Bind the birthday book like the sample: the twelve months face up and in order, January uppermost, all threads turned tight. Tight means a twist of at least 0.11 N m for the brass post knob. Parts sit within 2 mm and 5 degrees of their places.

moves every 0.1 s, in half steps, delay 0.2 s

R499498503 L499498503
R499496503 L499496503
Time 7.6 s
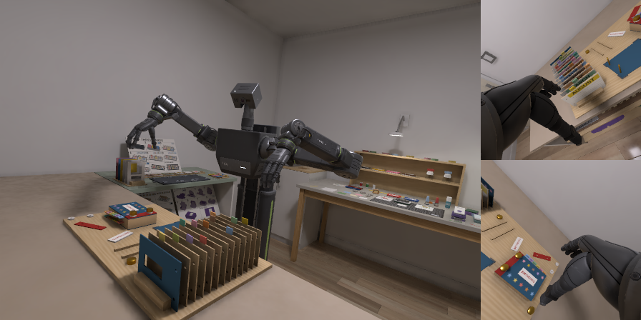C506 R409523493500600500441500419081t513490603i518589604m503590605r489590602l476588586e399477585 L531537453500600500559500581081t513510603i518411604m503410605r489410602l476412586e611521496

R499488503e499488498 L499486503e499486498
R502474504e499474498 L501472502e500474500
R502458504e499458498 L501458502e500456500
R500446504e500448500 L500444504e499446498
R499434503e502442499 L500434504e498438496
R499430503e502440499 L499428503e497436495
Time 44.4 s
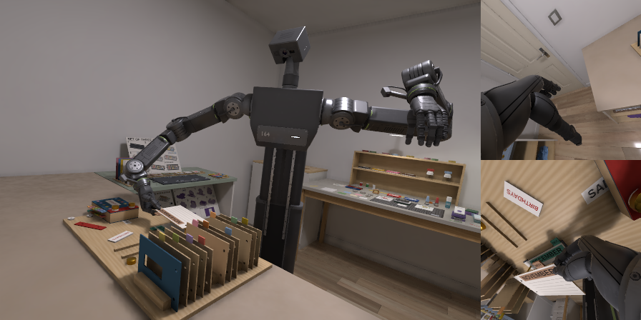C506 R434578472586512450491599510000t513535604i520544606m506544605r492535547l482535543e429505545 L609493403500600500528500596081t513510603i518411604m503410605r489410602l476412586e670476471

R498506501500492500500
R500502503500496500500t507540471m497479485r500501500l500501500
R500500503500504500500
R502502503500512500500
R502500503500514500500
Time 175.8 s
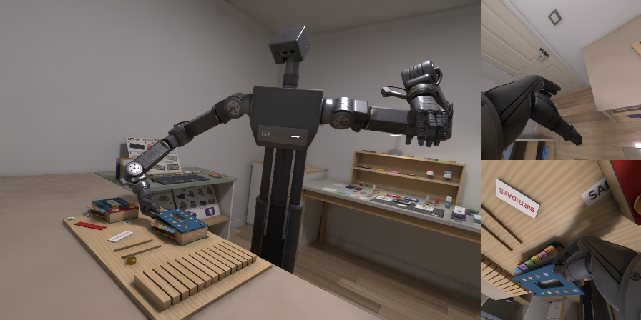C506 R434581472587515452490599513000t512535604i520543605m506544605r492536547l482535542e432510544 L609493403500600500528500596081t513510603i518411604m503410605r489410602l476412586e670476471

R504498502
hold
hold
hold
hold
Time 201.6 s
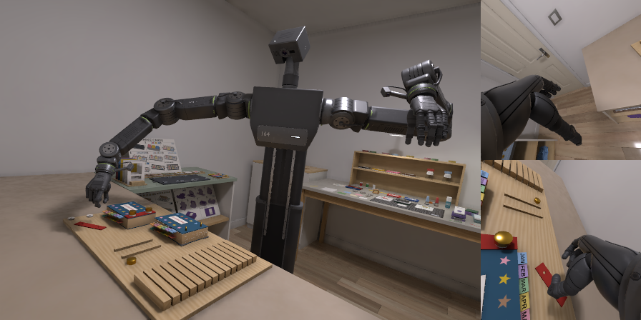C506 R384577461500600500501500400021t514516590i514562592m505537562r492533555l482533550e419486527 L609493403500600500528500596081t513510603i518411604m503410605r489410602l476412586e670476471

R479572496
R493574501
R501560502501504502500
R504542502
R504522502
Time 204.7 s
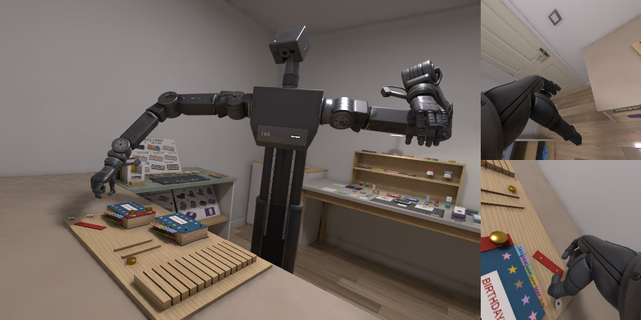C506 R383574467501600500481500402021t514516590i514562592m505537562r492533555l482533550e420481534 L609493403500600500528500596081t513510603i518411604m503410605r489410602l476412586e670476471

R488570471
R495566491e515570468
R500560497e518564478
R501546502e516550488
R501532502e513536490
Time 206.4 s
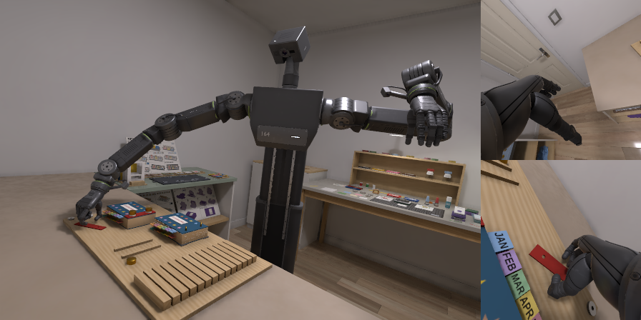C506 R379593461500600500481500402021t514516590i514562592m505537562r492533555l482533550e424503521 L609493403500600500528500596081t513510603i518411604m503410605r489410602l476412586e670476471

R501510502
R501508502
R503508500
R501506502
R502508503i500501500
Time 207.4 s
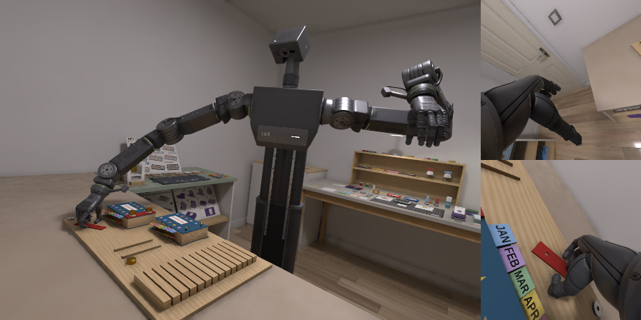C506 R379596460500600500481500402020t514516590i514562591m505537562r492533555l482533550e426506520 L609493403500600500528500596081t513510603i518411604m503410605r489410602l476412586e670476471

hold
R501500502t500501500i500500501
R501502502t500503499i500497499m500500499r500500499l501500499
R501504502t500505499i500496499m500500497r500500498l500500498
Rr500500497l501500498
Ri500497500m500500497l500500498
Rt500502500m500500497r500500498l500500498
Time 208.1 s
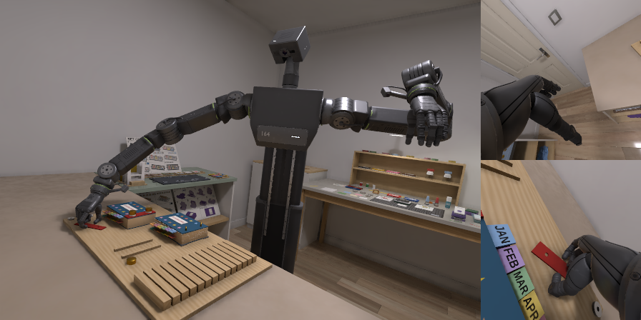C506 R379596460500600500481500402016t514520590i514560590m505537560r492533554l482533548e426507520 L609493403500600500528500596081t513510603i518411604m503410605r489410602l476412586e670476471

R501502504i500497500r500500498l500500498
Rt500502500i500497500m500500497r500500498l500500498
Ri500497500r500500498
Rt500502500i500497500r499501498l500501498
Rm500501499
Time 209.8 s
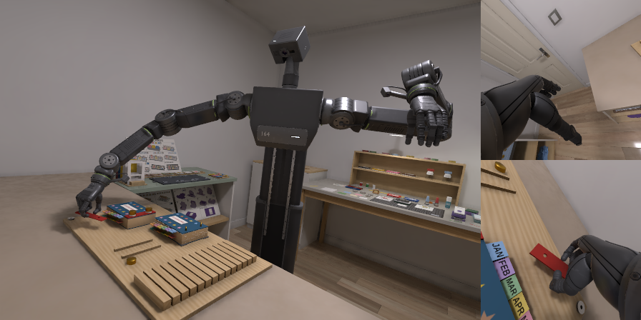C506 R379583461499600500481500402012t514523591i514557591m505538554r492535548l482534544e421494527 L609493403500600500528500596081t513510603i518411604m503410605r489410602l476412586e670476471

R606462493500466500500
R639482491500454500500
R658492489499448498500
R665496488499444498500
R668496488499444498500
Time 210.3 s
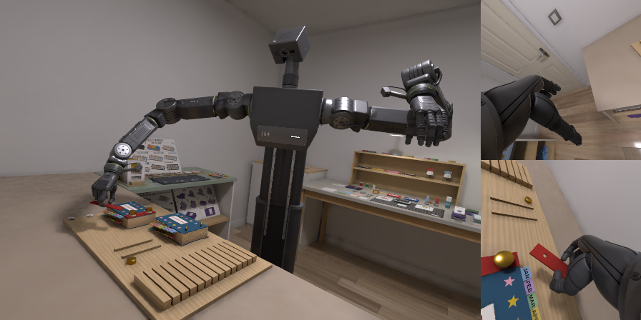C506 R400575459499600500505500400012t514523591i514557591m505538554r492535548l482534544e420483534 L609493403500600500528500596081t513510603i518411604m503410605r489410602l476412586e670476471

R669496490500444497500
R668496488500444497500
R670496487500444497500
R670496487499444498500
R668496488499444498500
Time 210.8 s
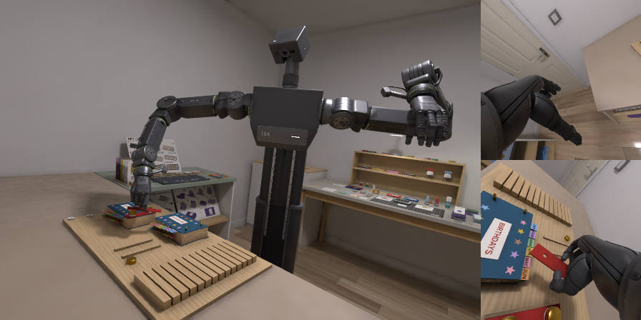C506 R433574457499600500543500410012t514523591i514557591m505538554r492535548l482534544e420483534 L609493403500600500528500596081t513510603i518411604m503410605r489410602l476412586e670476471

R667498490500444500500e505548461
R649502490500450500500
R622508491500460500500
R582514495499474498500
R544520498500486497500
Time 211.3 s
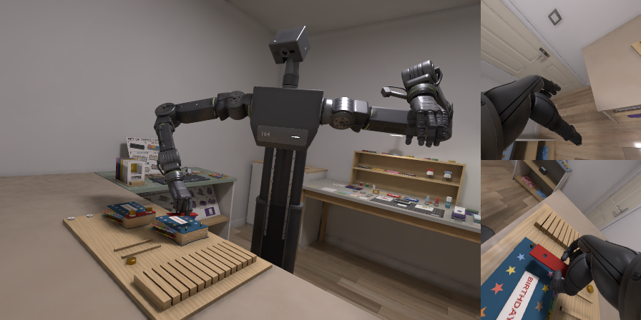C506 R465574454499600499572500431012t514523591i514557591m505538554r492535548l482534544e421493527 L610493403500600500528500596081t513510603i518411604m503410605r489410602l476412586e670476471

R517518502
R505512504
hold
hold
hold
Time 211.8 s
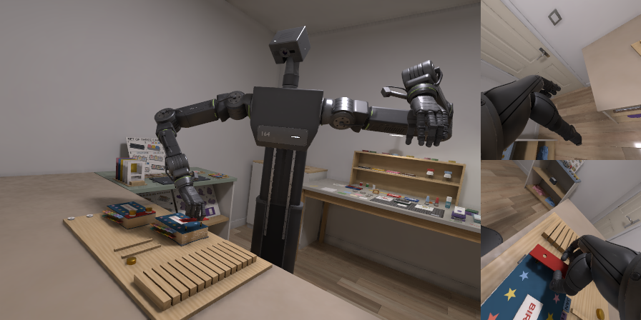C506 R471578454500600500576500436012t514523591i514557591m505538554r492535548l482534544e422497524 L609493403500600500528500596081t513510603i518411604m503410605r489410602l476412586e670476471

R500500500
R498502501503500498500
R498504501506500495500
R498506504509500493500
R500506503509500493500
R500506503
R500506503
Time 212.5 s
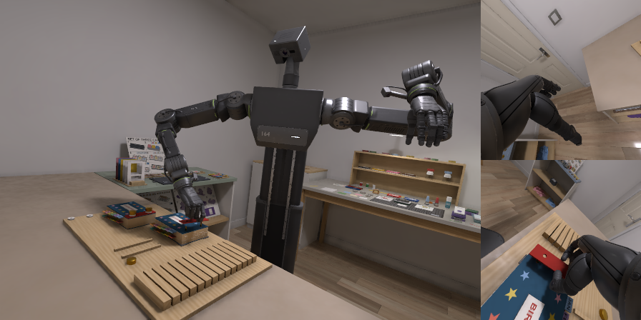C506 R471578454503600503577500436012t514523591i514557591m505538554r492535548l482534544e422498523 L610493403500600500528500596081t513510603i518411604m503410605r489410602l476412586e670476471

R500506503
R500506503
R498506501
R500506500
R501508502
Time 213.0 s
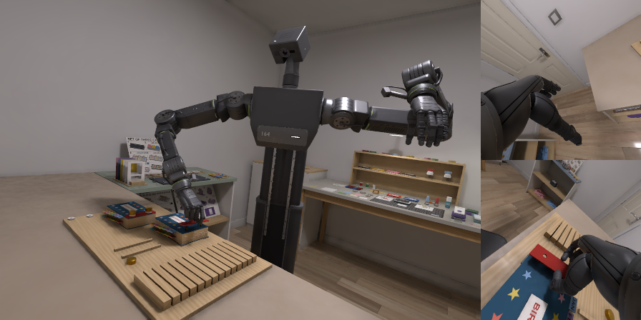C506 R471580454505600505576500436012t514523591i514557591m505538554r492535548l482534544e423499523 L610493403500600500528500596081t513510603i518411604m503410605r489410602l476412586e670476471

R501510502
R500510503
R500512503
R500512503
R501514502
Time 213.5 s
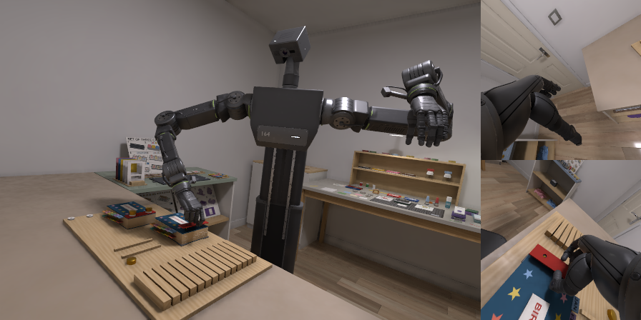C506 R471582454505600505576500436012t514523591i514557591m505538554r492535548l482534544e423500522 L610493403500600500528500596081t513510603i518411604m503410605r489410602l476412586e670476471

R500512500
R500498503
hold
hold
hold
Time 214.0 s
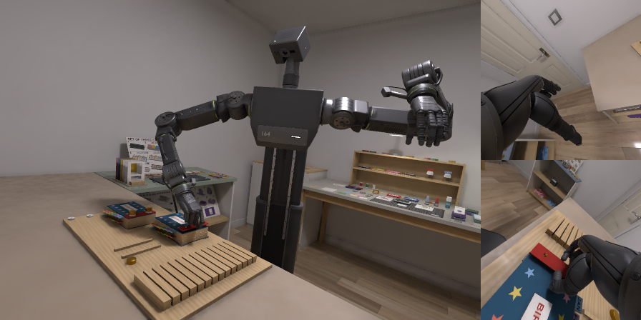C506 R471583454505600505576500435012t514522590i514557591m505538554r492535548l482534544e423500522 L610493403500600500528500596081t513510603i518411604m503410605r489410602l476412586e670476471

hold
hold
hold
R500500500500498500500
hold
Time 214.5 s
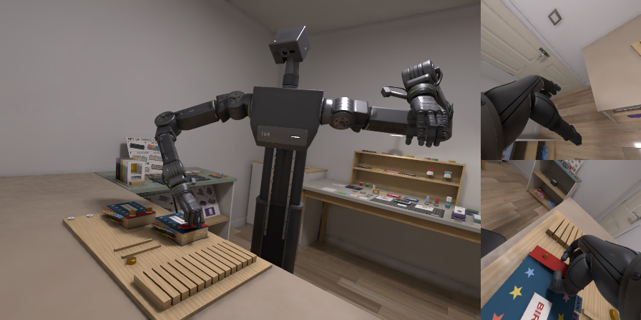C506 R471583454505600505576500436012t514523590i514557591m505538554r492535548l482534544e423500522 L610493403500600500528500596081t513510603i518411604m503410605r489410602l476412586e670476471

hold
R500500500500498500500
Rt500504499i501495498
R501502502
R501504502
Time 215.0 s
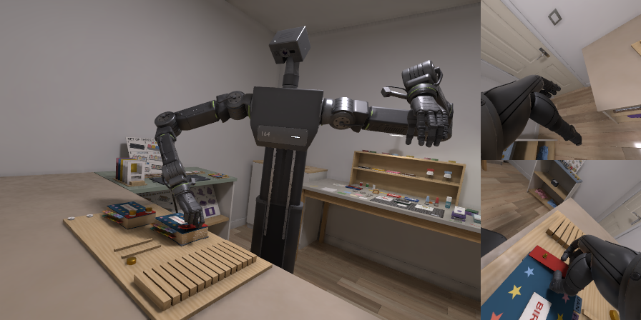C506 R471583454504600506577500437012t514523591i514557591m505538554r492535548l482534544e423501522 L610493403500600500528500596081t513510603i518411604m503410605r489410602l476412586e670476471

R500506503
R500508503
R500508503
R500500503
hold
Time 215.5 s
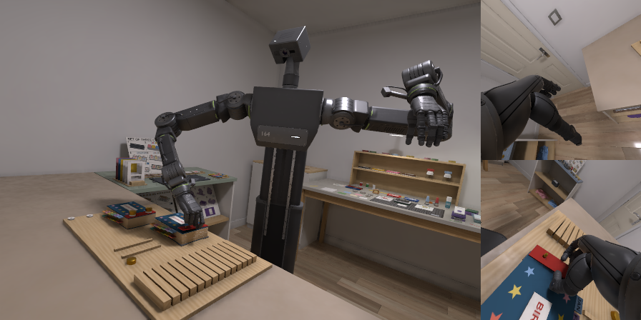C506 R471584454505600506577500437012t514522591i515556591m505538554r492535548l482534544e424501521 L610493403500600500528500596081t513510603i518411604m503410605r489410602l476412586e670476471

hold
hold
R501498502
hold
hold
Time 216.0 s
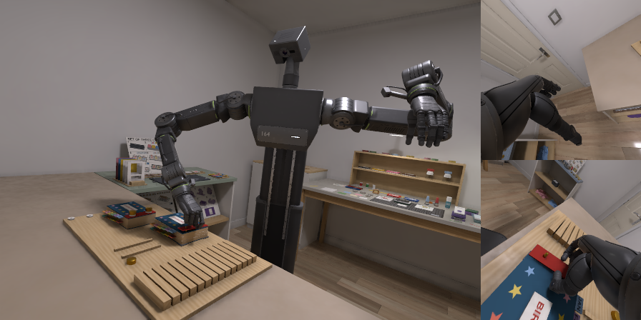C506 R471584454505600506577500437012t514522591i515556591m505538554r492535548l482534544e424501522 L609493403500600500528500596081t513510603i518411604m503410605r489410602l476412586e670476471

hold
hold
Rt500503499i500498499
Rt500501500i500499500
Rt500499500i500501500
Rt500498500i500502500
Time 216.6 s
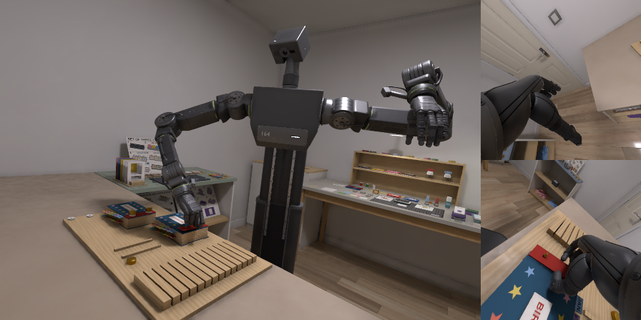C506 R471584454504600506577500437012t514522591i514556591m505538554r492535548l482534544e424501521 L610493403500600500528500596081t513510603i518411604m503410605r489410602l476412586e670476471

Rt500497500i500503500
Rt499495500i499505500m500499503r500500502l500500501
Rm500500505r500499503l501498503
Rm500500505l500499504
Rm500500504r500498503
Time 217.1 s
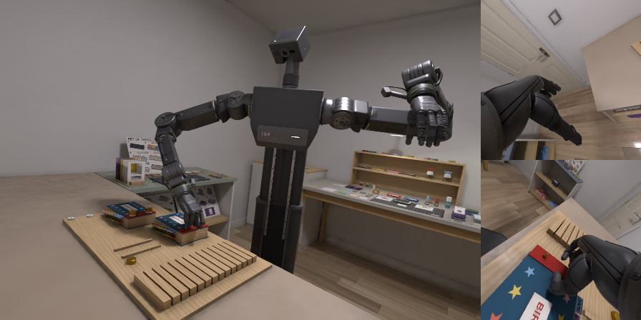C506 R471584454504600506577500437018t514518591i514561591m505537556r492535549l482534544e424501521 L610493403500600500528500596081t513510603i518411604m503410605r489410602l476412586e670476471

Rm500499503r500498503l500500503
R498498501
R498494501r500500502
R498482501t501502499i500499500r500501502l500500501
R500460503t501505498i501496499m500500499r500502500l500500499
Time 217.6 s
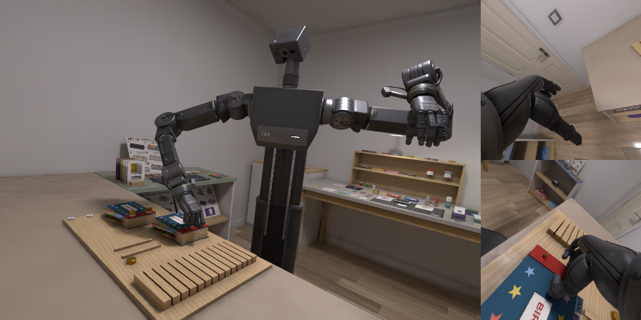C506 R471584454505600506577500437020t513517591i514562591m505536562r492532554l482533549e424501521 L610493403500600500528500596081t513510603i518411604m503410605r489410602l476412586e670476471

R486446505500506500500t500501499i500499500m500500501r500501501l500500501
R461442512500514500500t500503500i500498500m500500499r500501500l501500500
R426456522498526501500t500498501i500501501m500500501r500500501l501500501
R386476533498538501500
R357492540500548503500
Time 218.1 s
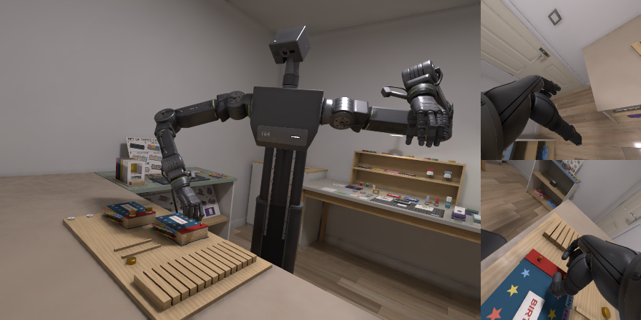C506 R467575455505600505575500433016t514520590i514560591m505536562r492534555l482533550e421493526 L610493403500600500528500596081t513510603i518411604m503410605r489410602l476412586e670476471

R341500543500554503500
R336504543498556504500
R335504542498556504500
R335504545499556506500
R335504545499556506500
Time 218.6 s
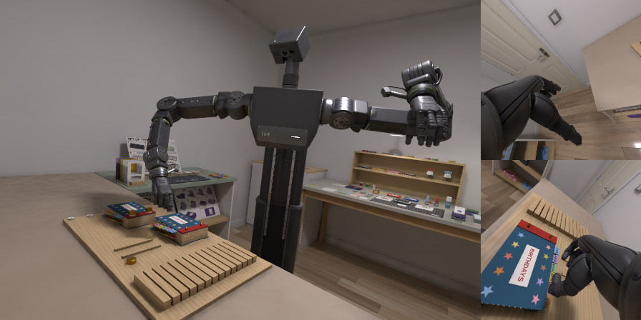C506 R438574462505600503547500412018t514518591i514561591m505536562r492534555l483533550e420480536 L609493403500600500528500596081t513510603i518411604m503410605r489410602l476412586e670476471

R336504546499556506500
R336504546499556506500
R357502540499550506500
R401500529500534503500
R442500517500520503500
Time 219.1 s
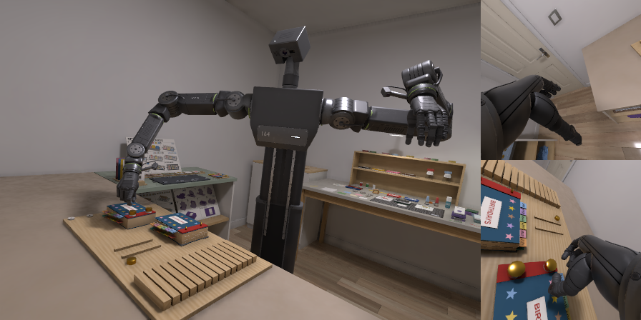C506 R404575471503600501509501400018t514518591i514561591m505536562r492534555l483533550e420476538 L609493403500600500528500596081t513510603i518411604m503410605r489410602l476412586e670476471

R469500509500512503500
R476500506500510503500
R478500507500508500500
R479500509500508500500
R477500510500508500500
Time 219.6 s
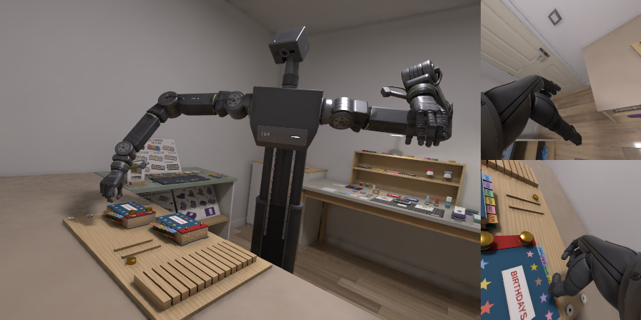C506 R392575474501600501495501400018t514518591i514561592m505536562r492534555l483533550e420477538 L609493403500600500528500596081t513510603i518411604m503410605r489410602l476412586e670476471

R479500509498508501500
R478500507498508501500
R478500507498508501500
R477500510498510501500
R477498510498510501500e502510506 Le500498500
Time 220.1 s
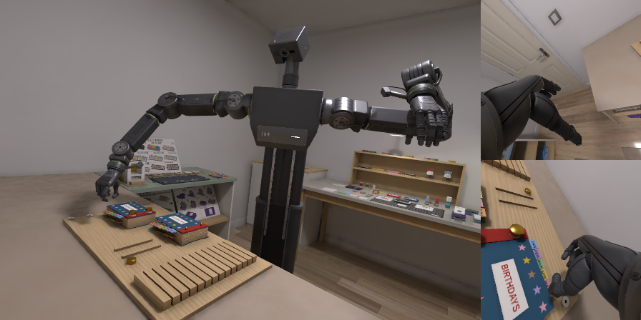C506 R387576475502600501489501401018t514518591i514561591m505536562r492534555l483533550e420479537 L609493403500600500528500596081t513510603i518411604m503410605r489410602l476412586e670476471

R469500512498512501500e503516508 Le500498500
R432502520498524501500e507542509
R398510528498534504500
R393532535498536504500
R415556533500532503500
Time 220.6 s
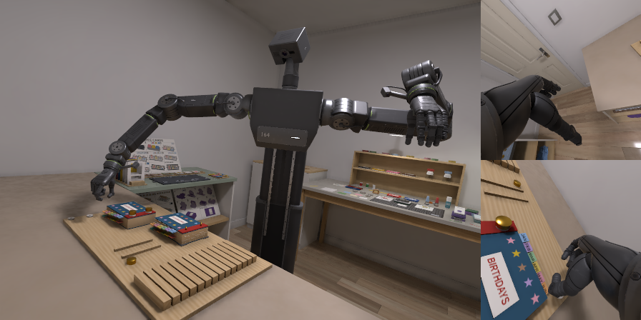C506 R379576476501600500480500402018t514518591i514561592m505536562r492534555l483533550e421484537 L609493403500600500528500596081t513510603i518411604m503410605r489410602l476412586e670475471

R455572517
R482574506
R497560500
R503542498e514538476 Le498512494
R504522499e509522483
